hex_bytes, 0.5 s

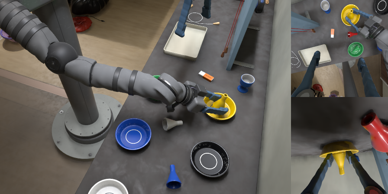R 263 692 502, 81 56 18, -22 1 98, 42. L 156 467 666, 0 100 0, -71 0 -71, 124. Camera 727, 0 79 61, 100 0 0

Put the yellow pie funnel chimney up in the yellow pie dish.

81D800816800800800939800800800800800800000
